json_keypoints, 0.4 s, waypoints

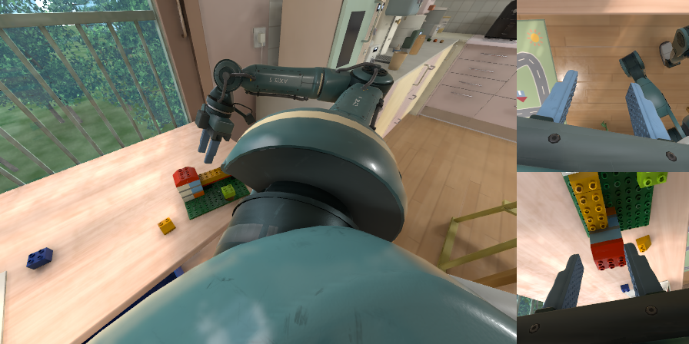R 319 -388 136, 30 36 -88, -76 65 1, 46. L 392 186 221, 0 0 -100, -66 -75 -1, 54. Base. Head -71 45. Camera 56 -77 441, 23 -67 -71, -95 -32 0
{"right": {"points": [283.1, -430.7, 242.1, 344.4, -409.1, 135.9, 294.2, -366.1, 136.3]}, "left": {"points": [391.7, 185.8, 340.9, 367.8, 158.2, 220.7, 416.7, 214.3, 221.1]}, "base": [0.0, 0.0, 0.000], "head": [-1.240, 0.784]}

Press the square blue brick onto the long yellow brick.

{"right": {"points": [383.2, -307.2, 238.4, 438.3, -291.1, 127.9, 387.1, -249.3, 128.3]}, "left": {"points": [391.8, 185.9, 340.8, 367.8, 158.2, 220.7, 416.7, 214.3, 221.0]}, "base": [0.1, 0.1, 0.000]}
